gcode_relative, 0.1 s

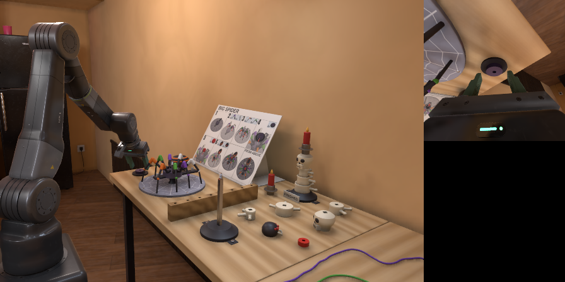R 480 295 36, 36 32 -88, -67 74 0, 58. Base. Camera 20 -908 427, 55 81 -22, 83 -56 2

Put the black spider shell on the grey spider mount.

G91 G1 X1.0 Y0.6 Z-3.7 A0.0 B0.0 C0.0 S17.8
